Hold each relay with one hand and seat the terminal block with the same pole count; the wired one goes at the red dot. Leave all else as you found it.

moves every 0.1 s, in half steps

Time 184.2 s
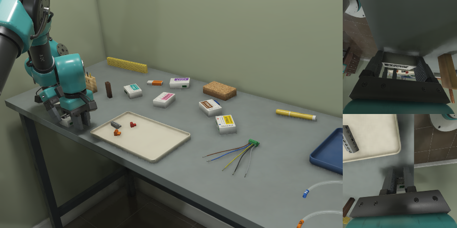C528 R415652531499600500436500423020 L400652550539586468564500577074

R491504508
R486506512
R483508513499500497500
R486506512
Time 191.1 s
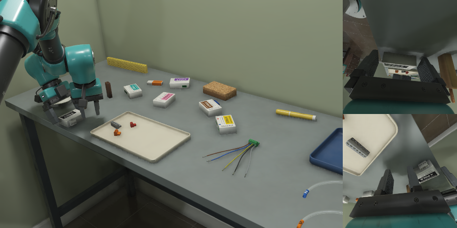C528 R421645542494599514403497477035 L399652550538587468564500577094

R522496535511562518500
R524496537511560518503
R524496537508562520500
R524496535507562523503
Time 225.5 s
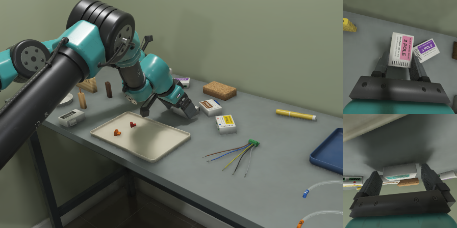C528 R496650546539586534434500575094 L474644610546571554576499435049

R502462494496490501500 L500520500502500501500
R502468486489480503500 L500514500
R500474479484468503500 L501508496
R500482475482456505500 L502504492500502500500
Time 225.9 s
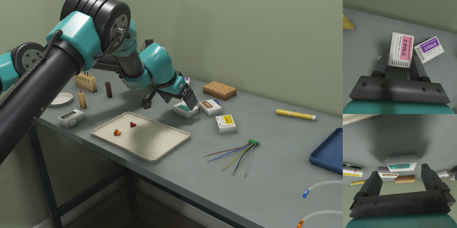C528 R496642543532589533424504564094 L474648610546571554576500435049

R502492469482452505500 L506498487
R502494469482450505500 L506500483500502500500
R502496469484448505500 L507498479500502500500
R501496471485448506500 L507500479498504499500
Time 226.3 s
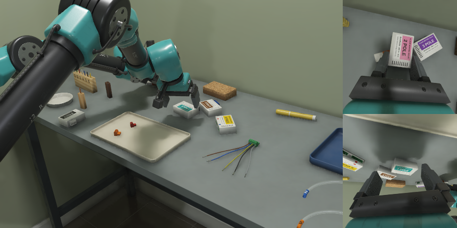C528 R496640536517594531405507531094 L475648607546571554575501434049

R502496469487448506500 L507500477
R500496466489444507500 L506500477500502500500
R503494465491442508500 L506500475
R500494466493442508500 L506500475
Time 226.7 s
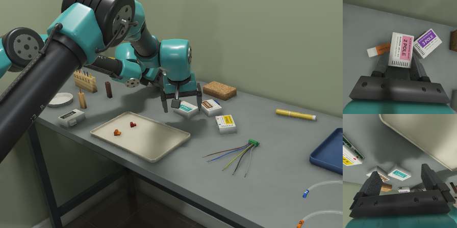C528 R497639529500596528401502490094 L477648602547571553574500433049

R500494466497440510500 L504502474
R504494463501438511500 L505502472
R502494463503440511500 L504502474
R501492465506440513500 L502502473
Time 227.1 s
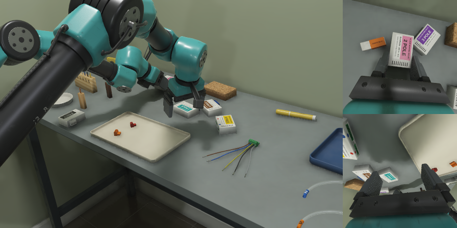C528 R497638523483596524412496452094 L478648597547571553574500433049

R501494465508440513500 L502502475
R503494465511440512500 L502500475
R503494465513444513500 L504504476
R502494469515450513500 L501502484
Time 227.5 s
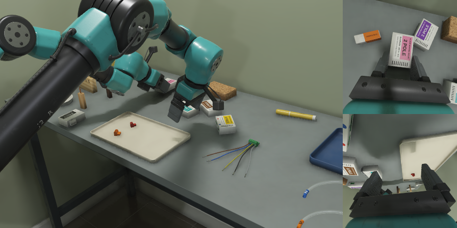C528 R497636514463591519446495416094 L478649591547571553574500433049

R502494475513460511500 L501500490
R499496483510472508500
R499498489505484504500
hold
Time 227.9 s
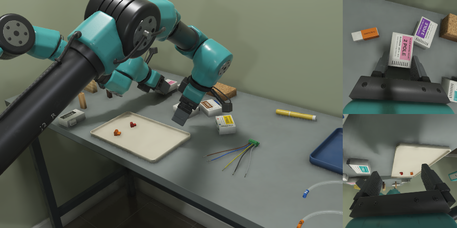C528 R497635510453587517466500406094 L478649589547571552574500433049

hold
R502500501500500500500
hold
R500500500
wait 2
L498494499
